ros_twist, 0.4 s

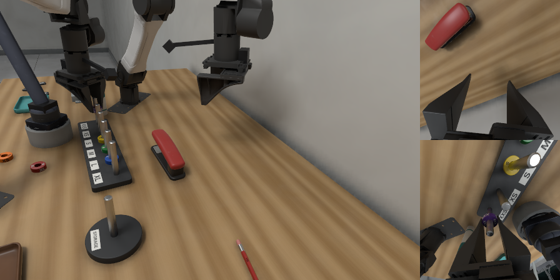R 78 91 67, -4 1 -100, -22 -97 0, 29. L 386 114 142, 7 5 -100, 4 100 5, 75. Camera 528 -489 372, -18 85 -50, 97 25 6

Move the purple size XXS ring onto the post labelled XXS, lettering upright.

right_twist: {linear: {x: 0.000, y: 0.001, z: -0.099}, angular: {x: 0.01, y: 0.00, z: 0.00}}
right_gripper: {position: 0.026}
left_twist: {linear: {x: 0.000, y: 0.000, z: 0.000}, angular: {x: 0.00, y: 0.00, z: 0.00}}
left_gripper: {position: 0.075}
